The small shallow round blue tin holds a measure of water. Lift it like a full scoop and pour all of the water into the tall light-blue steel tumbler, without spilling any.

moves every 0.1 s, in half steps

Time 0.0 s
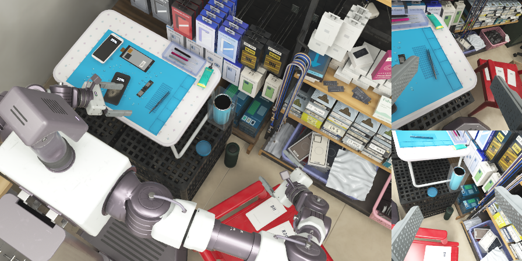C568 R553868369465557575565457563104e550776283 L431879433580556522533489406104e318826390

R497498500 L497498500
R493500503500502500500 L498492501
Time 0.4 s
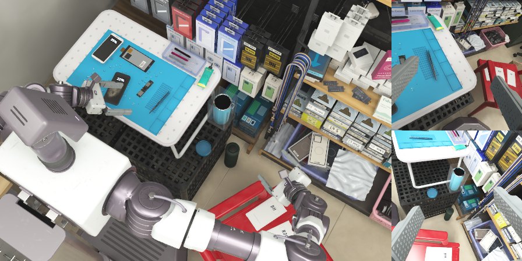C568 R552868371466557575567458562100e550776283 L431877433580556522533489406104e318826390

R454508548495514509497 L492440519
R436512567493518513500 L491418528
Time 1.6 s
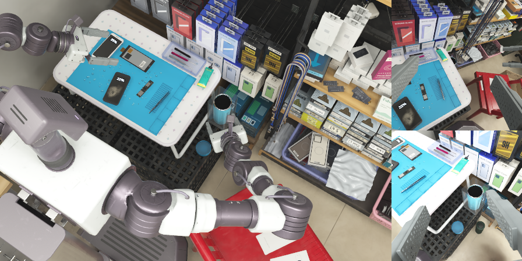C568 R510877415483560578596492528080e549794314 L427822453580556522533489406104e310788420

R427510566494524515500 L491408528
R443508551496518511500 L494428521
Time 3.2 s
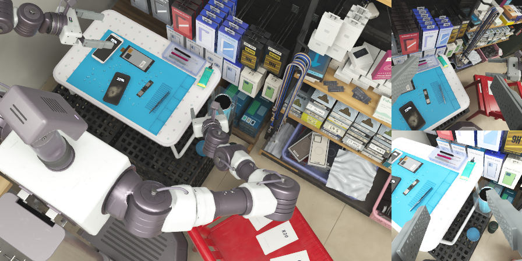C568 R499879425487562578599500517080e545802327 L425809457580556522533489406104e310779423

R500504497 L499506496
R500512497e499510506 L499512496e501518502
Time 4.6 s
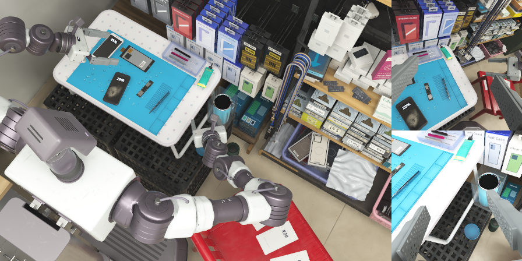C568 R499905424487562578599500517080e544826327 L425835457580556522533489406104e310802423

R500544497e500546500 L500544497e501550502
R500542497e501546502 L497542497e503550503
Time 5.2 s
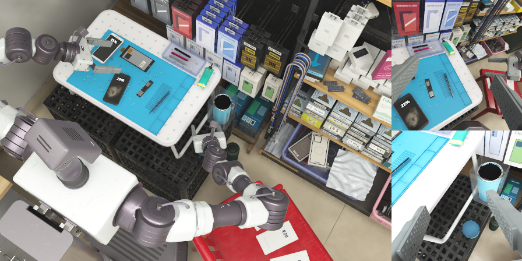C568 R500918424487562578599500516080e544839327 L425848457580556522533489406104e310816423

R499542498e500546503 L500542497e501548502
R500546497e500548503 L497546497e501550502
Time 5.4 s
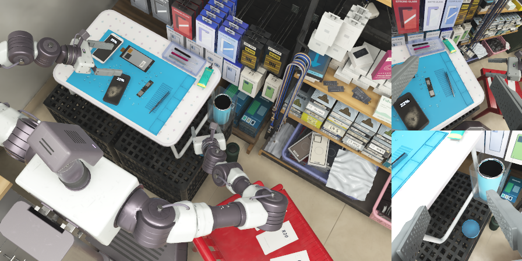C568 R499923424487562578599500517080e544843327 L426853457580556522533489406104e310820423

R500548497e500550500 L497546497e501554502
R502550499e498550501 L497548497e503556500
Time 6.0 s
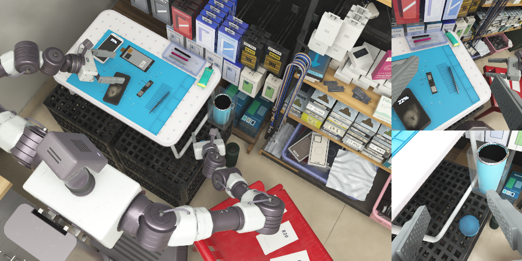C568 R499936424487562578599500517080e544857327 L425866457580556522533489406104e310834423

R499542498e500546503 L499542496e501550502
R500546497e500548500 L499546496e501552502
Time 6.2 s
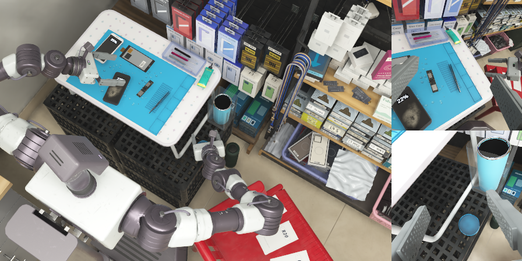C568 R499941424487562578599500517080e544861327 L425871457580556522533489406104e310838423

R502544499e501546502 L500544497e501552502
R502546499e498548501 L499546498e501552502
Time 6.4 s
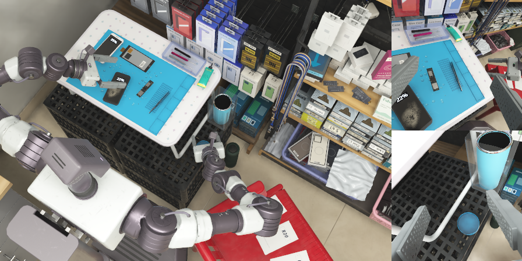C568 R499945424487562578599500517080e544866327 L425875457580556522533489406104e310843423

R500544497e500546503 L499544498e501550502
R500546497e498548501 L497546497e501550502
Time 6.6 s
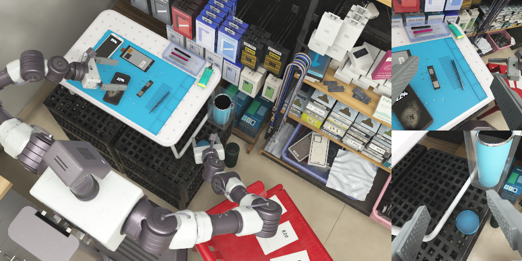C568 R499950424487562578599500517080e544870327 L425880457580556522533489406104e310847423

R499546498e500548503 L500546497e501550502
R500546500e500548503 L500546497e501552502
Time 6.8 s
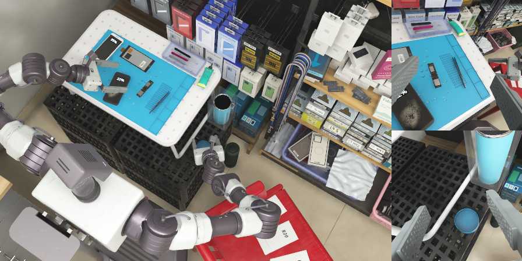C568 R499954424487562578599500517080e544875327 L425884457580556522533489406104e310851423

R499548498e500548503 L500548497e501554502
R500544497e500546500 L499544498e501552502
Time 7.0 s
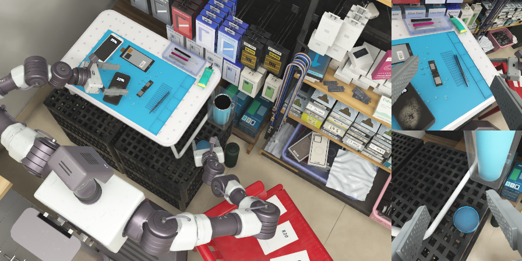C568 R499959424487562578599500517080e544879327 L425889457580556522533489406104e310856423

R500546497e500546500 L497544497e501550502
R500546497e498548501 L497546497e501550502
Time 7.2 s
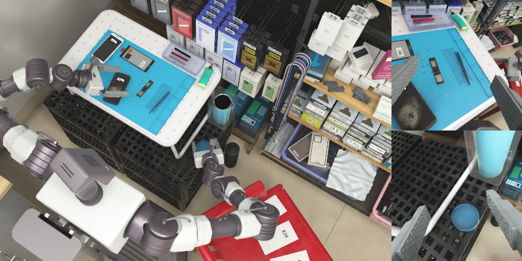C568 R500963424487562578599500517080e544884327 L425893457580556522533489406104e310861423

R499546498e500548503 L499546496e501550502
R499546498e500548503 L500546497e501552502
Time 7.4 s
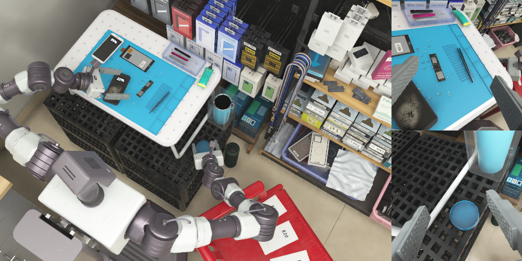C568 R499968424487562578599500517080e544888327 L425898457580556522533489406104e310865423

R500546500e500548503 L499546498e501552502
R502544499e500548500 L499544498e501552502
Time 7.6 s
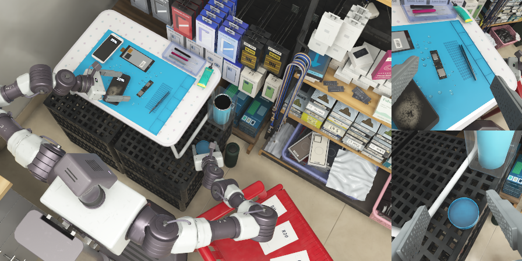C568 R499972424487562578599500517080e544893327 L425902457580556522533489406104e310870423

R502538499e503544500 L499540498e503550503
R500532497e503538500 L500530497e503544503
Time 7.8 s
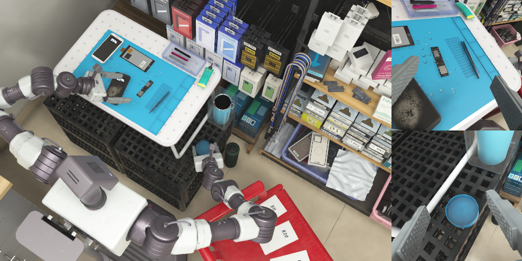C568 R499976424487562578599500517080e544897327 L425906457580556522533489406104e310874423

R500524497e501530502 L500524497e503534503
R499516498e500520503 L500516497e501524502
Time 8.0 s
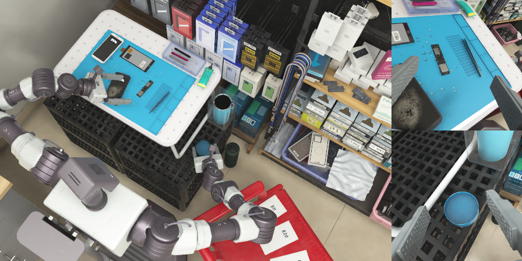C568 R499978424487562578599500517080e545900327 L425908457580556522533489406104e310877423

R500508500 Le501514502
hold
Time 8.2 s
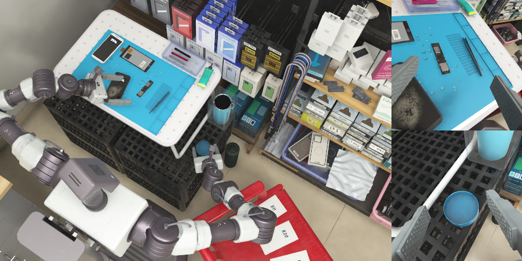C568 R499979424487562578599500517080e545901327 L425909457580556522533489406104e310878423

L499500498
hold
hold
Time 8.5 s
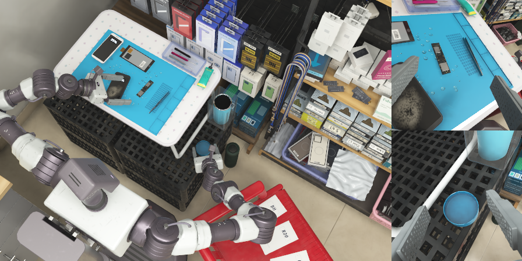C568 R499979424487562578599500517080e545901327 L425909457580556522533489406104e310878423

hold
R498508501
R499516506
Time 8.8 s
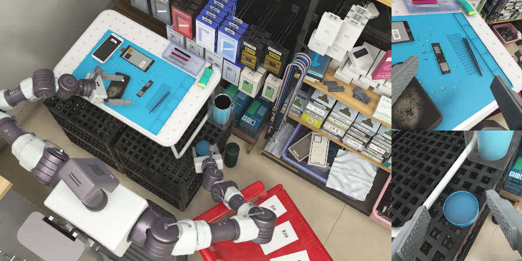C568 R499979425487562578599500517080e545902327 L425909457580556522533489406104e310878423

R497530513
R498540520501500502500
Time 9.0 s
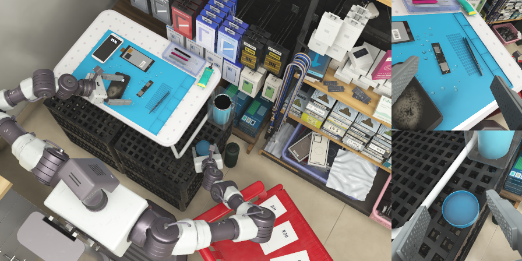C568 R499982426487562578599500517080e544903329 L425909457580556522533489406104e310878423

R496546521
R498542520
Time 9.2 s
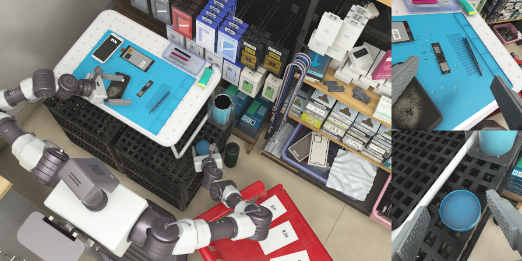C568 R499986428487561578599500517080e541906331 L425909457580556522533489406104e310878423

R496534514
R498526510
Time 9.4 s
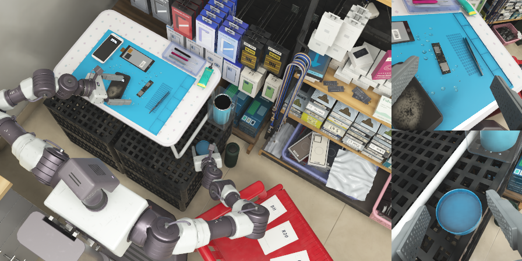C568 R499990430487561578599500517080e540909332 L425909457580556522533489406104e310878423

R498520504
R501516502
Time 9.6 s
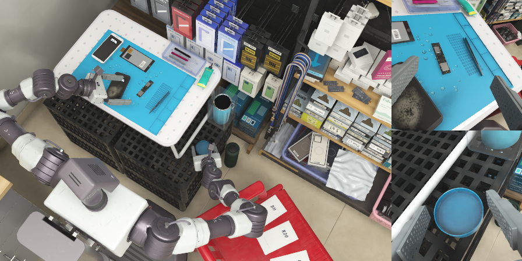C568 R498992430487561578599500517080e538910333 L425909457580556522533489406104e310878423

R500508500
hold
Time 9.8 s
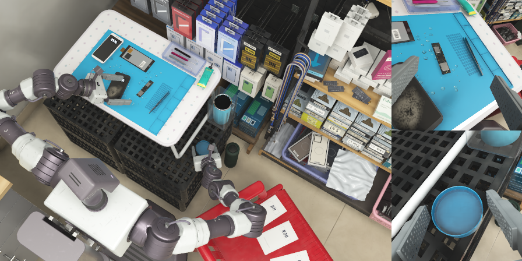C568 R498993430487561578599500517080e538911334 L425909457580556522533489406104e310878423

hold
R500500500500500500494
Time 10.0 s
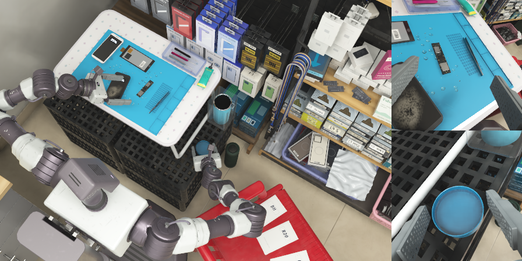C568 R498993430487561578599500517080e538911334 L425909457580556522533489406104e310878423

hold
hold
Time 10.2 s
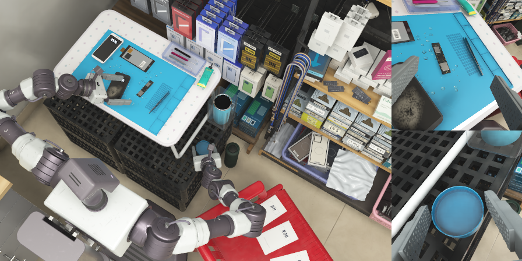C568 R498993431487561578599500517074e538911334 L425909457580556522533489406104e310878423

R500498497
R500498497500500500487
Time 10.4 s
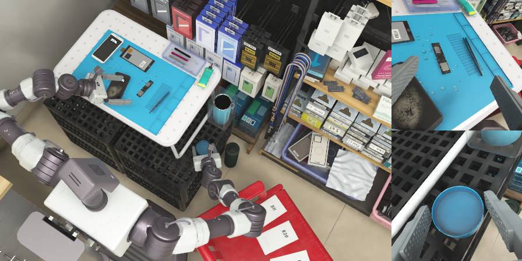C568 R498993431487561578599500517072e538911334 L425909457580556522533489406104e310878423

hold
hold
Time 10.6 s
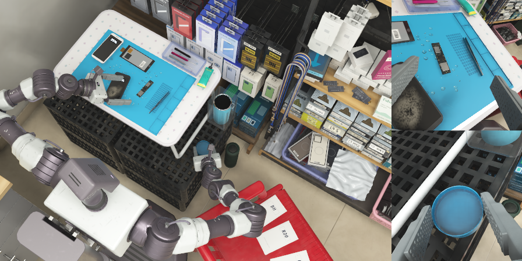C568 R498993430487562578599500517065e538911334 L425909457580556522533489406104e310878423

hold
hold
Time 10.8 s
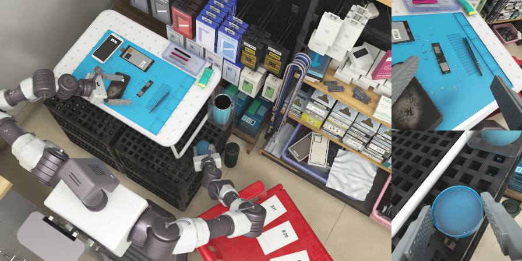C568 R498993430487562578599500517065e538911334 L425909457580556522533489406104e310878423

hold
hold
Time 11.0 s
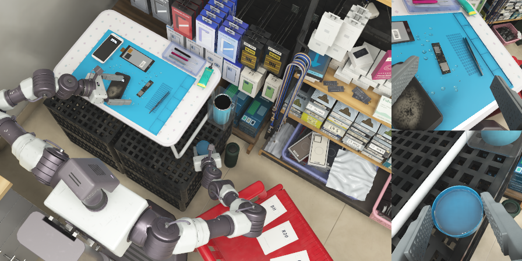C568 R498993430487562578599500517065e538911334 L425909457580556522533489406104e310878423

R500492500
R500484500
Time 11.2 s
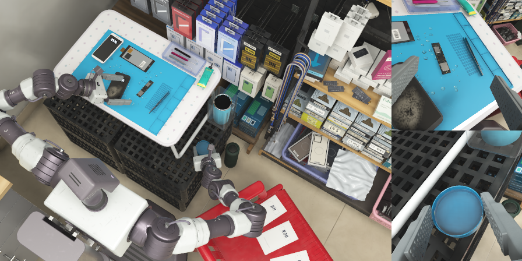C568 R498993431487562578599500517064e538911334 L425909457580556522533489406104e310878423

R500470500
R503458500500498500500
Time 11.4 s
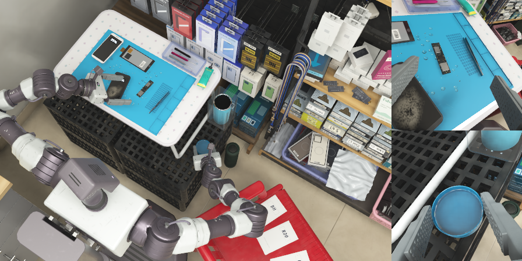C568 R498990431487562578599500517064e539909333 L425909457580556522533489406104e310878423

R504442502500492500500
R507430505500488500500
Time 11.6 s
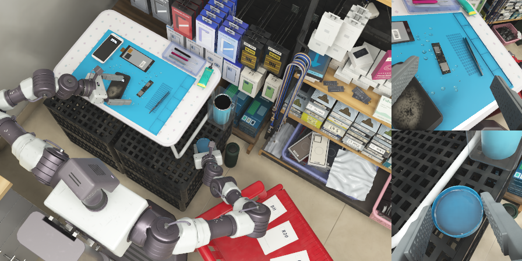C568 R499984431485562577598500519064e541906333 L425909457580556522533489406104e310878423

R505416509500484500500e531436503
R509410511500482500500e531430503
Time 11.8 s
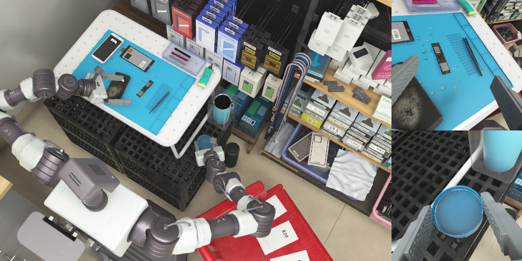C568 R499976432481562576597500524064e544901333 L425909457580556522533489406104e310878423

R508406514500478500500e528426506
R511408514500478500500e524430504
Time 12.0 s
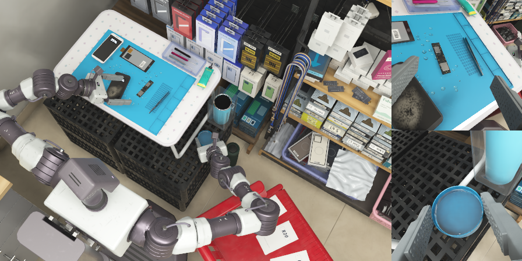C568 R500968434475562575595500531064e547894333 L425909457580556522533489406104e310878423

R511406517501478502500e521428506
R515408519500478500500e516434507
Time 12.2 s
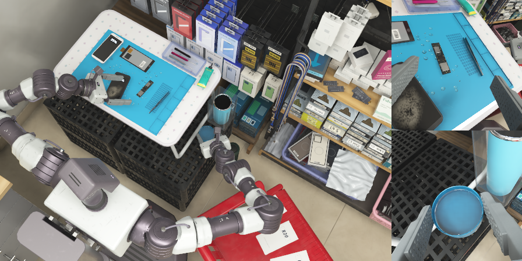C568 R501959435470561573593500538064e549887333 L425909457580556522533489406104e310878423

R519408523500478500500e512436511
R521412526500480500500e507442515
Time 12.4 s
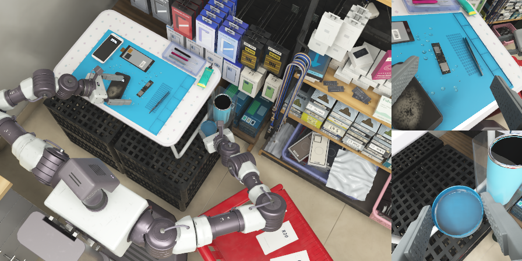C568 R503950438465561571590500544064e550881334 L425909457580556522533489406104e310879423

R525424531500480500500e502448522
R525436534500482500500e497460528
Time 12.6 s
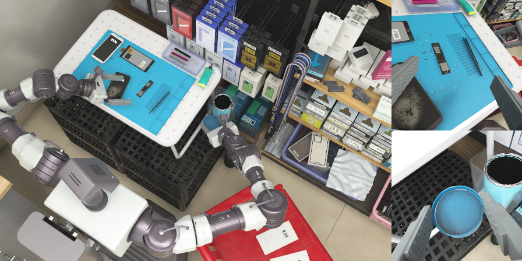C568 R506944441460562568586500550064e551875335 L425909457580556522533489406104e310879423

R528454534500484500500e494470533
R522470531500486500500
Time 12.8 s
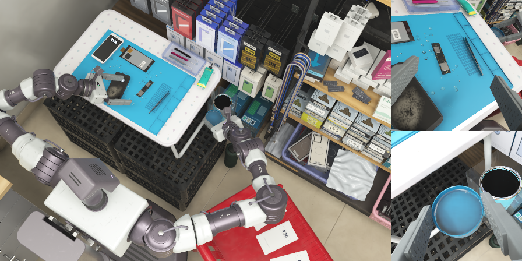C568 R508940444457562566584500555064e550872338 L425909457580556522533489406104e310878423

R519482523500490500500
R511490514500494500500
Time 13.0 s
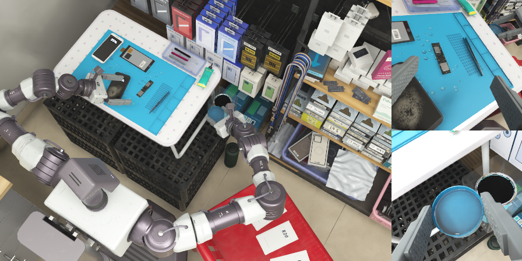C568 R510938446455562564582501557064e549871341 L425909457580556522533489406104e310878423

R507496505 L499498496
hold
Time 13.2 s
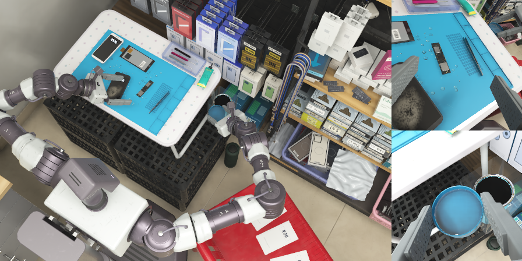C568 R510938447454562564582500558064e549870341 L425909457580556522533489406104e310878423

hold
hold
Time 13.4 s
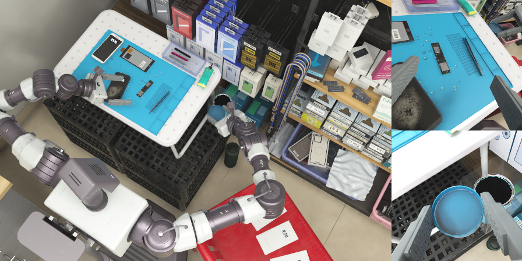C568 R510938447454562564582500558064e549870341 L425909457580556522533489406104e310878423

hold
hold
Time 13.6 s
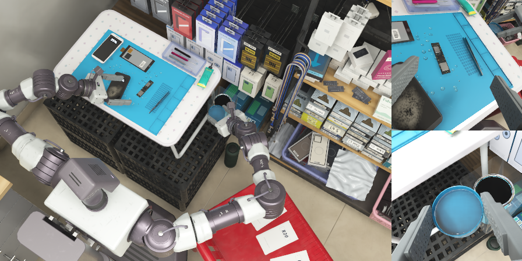C568 R510938447454562564582500558064e549870341 L425909457580556522533489406104e310878423

hold
hold
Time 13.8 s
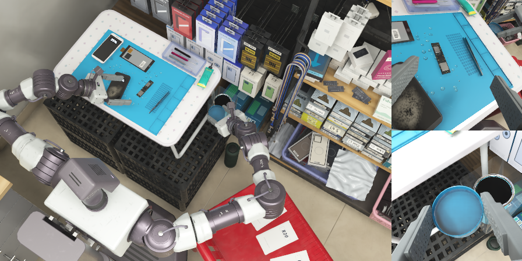C568 R510938447454562564582500558064e549870341 L425909457580556522533489406104e310878423

R503496503500498500500
R506496508500496500500
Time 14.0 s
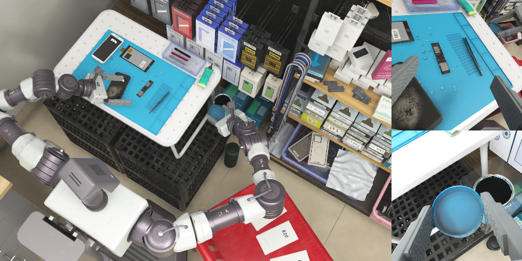C568 R510938447454562564581500558064e549870342 L425909457580556522533489406104e310878423

R513496516502494499500
R518498522502492499500
